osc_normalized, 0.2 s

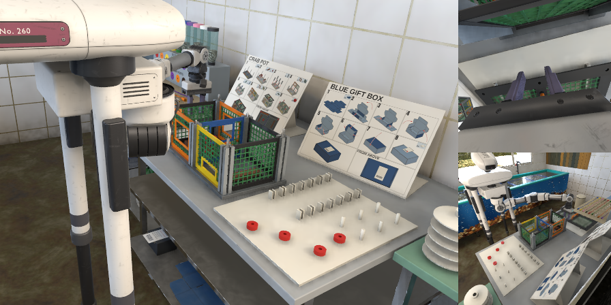R 673 530 901, -1 0 -100, -100 1 1, 40. Base. Camera -85 -803 1405, 53 75 -41, 83 -55 6

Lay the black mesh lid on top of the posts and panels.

[0.000, 0.000, 0.000, 0.000, 0.000, 0.000, 0.27, 0.000, 0.027, 0.000]
